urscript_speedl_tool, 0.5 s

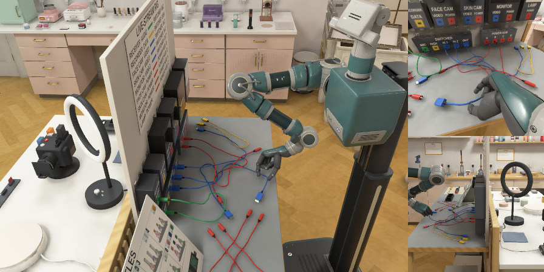R 205 939 1042, -36 79 -50, -82 -1 57, 16, tips 15 25 124, 15 69 125, 7 44 74, -10 41 65, -21 39 60. Base. Camera 972, -2 58 81, 100 3 0

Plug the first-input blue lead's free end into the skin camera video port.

speedl(in_tool([0.099, 0.037, -0.016, 0.00, 0.00, 0.00]), a=5)
rq_move(213)
set_thumb([0.000, 0.000, 0.000])
set_index([0.000, 0.000, 0.000])
set_middle([0.000, 0.000, 0.000])
set_ring([0.000, -0.002, 0.000])
set_little([0.000, 0.000, 0.000])
set_base([0.000, 0.000, 0.000])
